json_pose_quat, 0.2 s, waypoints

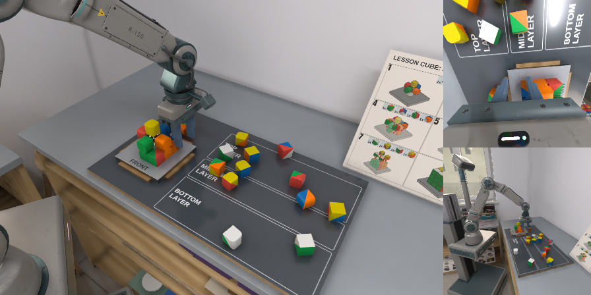R 493 213 841, 1 0 -100, -85 -53 -1, 39. Camera 325 -405 1351, 31 70 -65, 92 -40 1
{"arm": {"position": [0.493, 0.213, 0.841], "rotation": [0.004, -0.876, 0.483, -0.005], "gripper": 0.039}}

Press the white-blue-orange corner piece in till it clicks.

{"arm": {"position": [0.490, 0.218, 0.854], "rotation": [0.004, -0.876, 0.483, -0.004]}}
